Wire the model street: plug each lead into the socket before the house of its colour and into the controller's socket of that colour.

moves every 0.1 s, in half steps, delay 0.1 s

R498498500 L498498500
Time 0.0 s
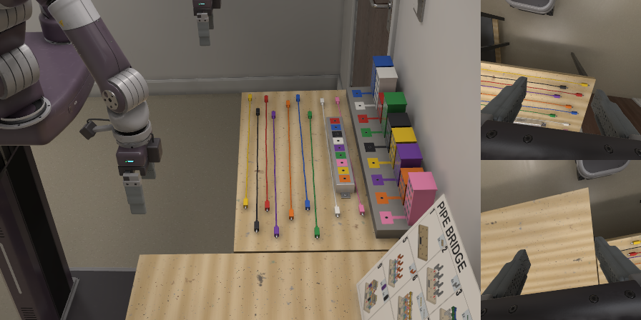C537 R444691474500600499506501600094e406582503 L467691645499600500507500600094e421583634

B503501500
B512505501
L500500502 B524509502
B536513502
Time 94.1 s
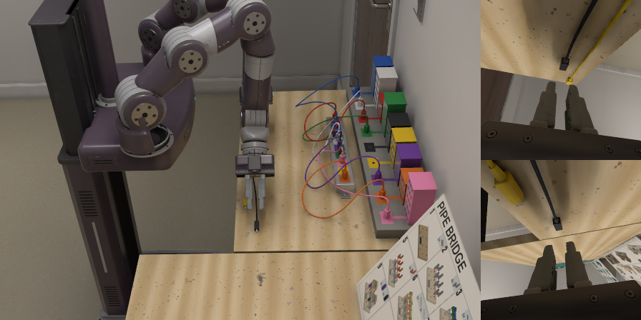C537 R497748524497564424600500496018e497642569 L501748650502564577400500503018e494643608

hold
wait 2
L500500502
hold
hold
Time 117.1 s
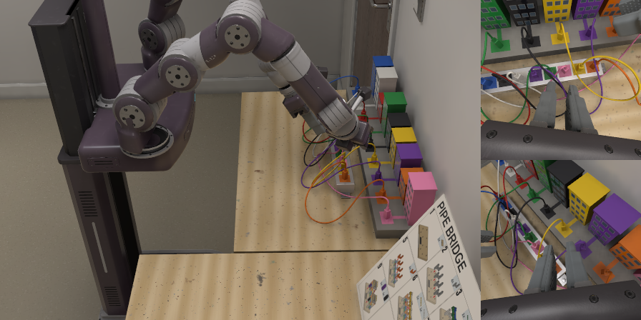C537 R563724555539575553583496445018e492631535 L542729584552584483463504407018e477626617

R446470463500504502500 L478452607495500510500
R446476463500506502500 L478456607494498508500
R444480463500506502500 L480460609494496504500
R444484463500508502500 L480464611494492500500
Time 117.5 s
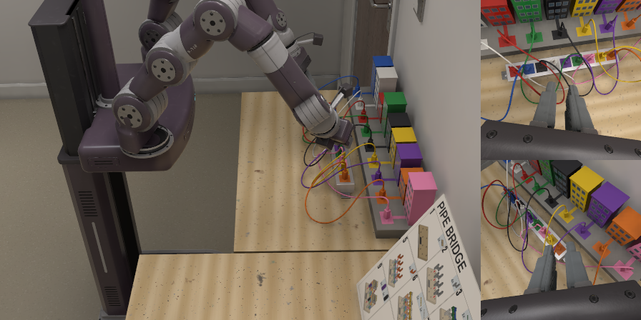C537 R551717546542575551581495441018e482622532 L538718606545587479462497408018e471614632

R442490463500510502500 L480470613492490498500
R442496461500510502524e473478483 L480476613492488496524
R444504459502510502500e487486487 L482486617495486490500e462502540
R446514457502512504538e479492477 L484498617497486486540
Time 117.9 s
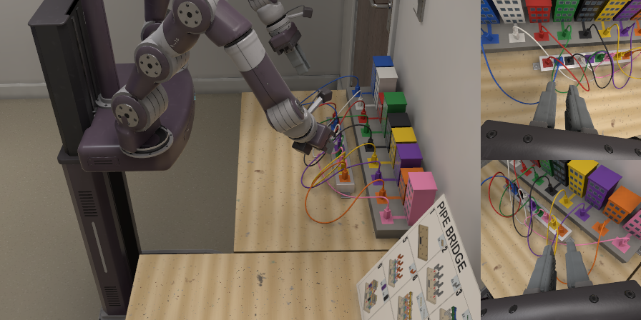C537 R539715538545575548576496436033e474617528 L535711630548584476468491406023e462610643

R450524455502512504500e491500488 L484520611499486484529e484526535
R456530458502512504524e497504484 L489536606503486480531e508532538
R470536464502510502500e501506484 L494552588507490480500e522538539
R481538473502506502500e512518467 L497560566509494484500e528544537
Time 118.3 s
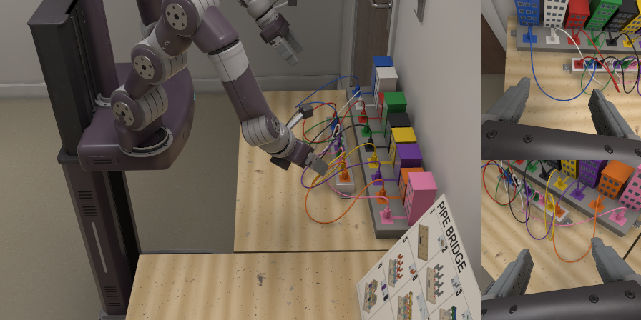C537 R528719528547576545570499429094e470616523 L532715654561577479476493403094e459615652

R491530482e517518473 L500548544509496488500e527536527
R497520490500502500500e513512485 L499530526508496492500
Re504504496 L497516512
R496500500
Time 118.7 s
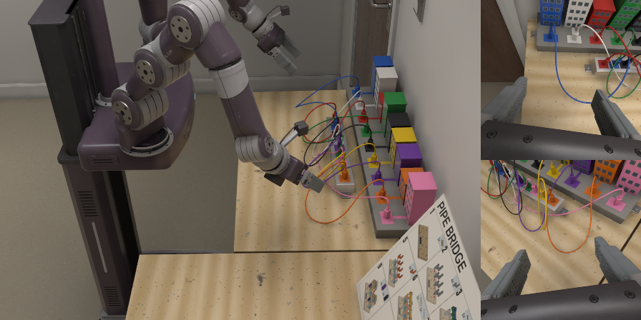C537 R526726524548575545568500427094e473620517 L532725664568572485479500402094e464622658

hold
hold
hold
hold
R498498498
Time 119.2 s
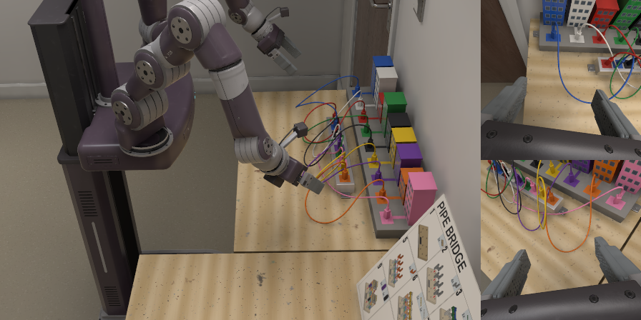C537 R526726524548576545568500427094e473620517 L532726664568572486479501402094e464623658

hold
hold
hold
hold
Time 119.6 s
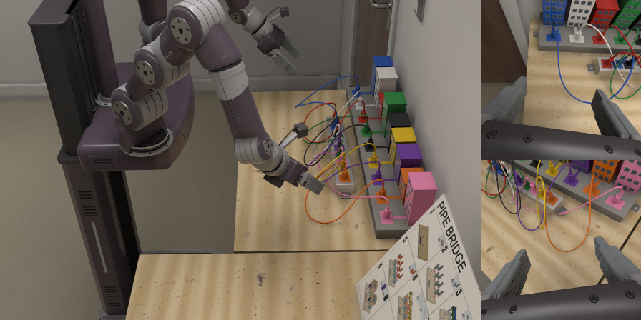C537 R526726524548576545568500427094e473620517 L532726664568572486479501402094e464623658

hold
hold
hold
hold
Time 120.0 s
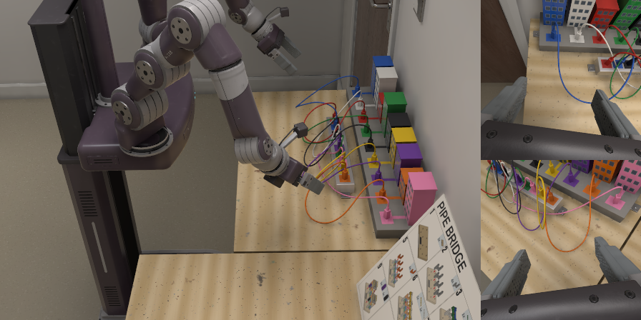C537 R526726524548576545568500427094e473620517 L532726664568572486479501402094e464623658

hold
hold
hold
hold
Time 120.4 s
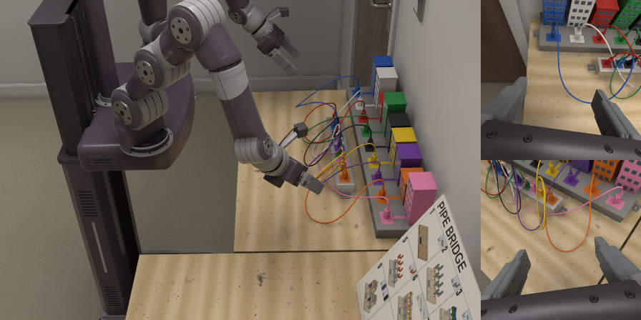C537 R526726524548576545568500427094e473620517 L532726664568572486479501402094e464623658

done
